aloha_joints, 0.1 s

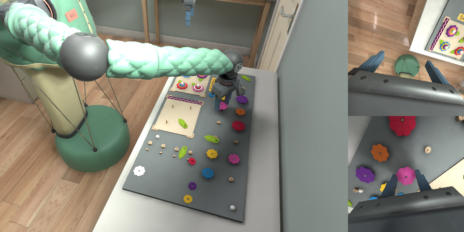R joints 104 38 -118 87 -78 71 83, 885 -247 46, 0 0 -100, -62 -78 0, 48. L joints 94 49 -84 119 -84 96 -110, 668 178 208, 0 0 -100, 0 -100 0, 110. Torso joints 581. Camera 839 -1006 739, -14 68 -72, 98 21 0
[1.641, 0.862, -1.466, 2.069, -1.464, 1.684, -1.926, 1.00, 1.808, 0.666, -2.068, 1.517, -1.363, 1.232, 1.444, 0.44, 0.581]

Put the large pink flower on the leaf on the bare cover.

[1.641, 0.862, -1.466, 2.070, -1.464, 1.684, -1.925, 1.00, 1.835, 0.708, -2.072, 1.574, -1.369, 1.243, 1.426, 0.43, 0.581]
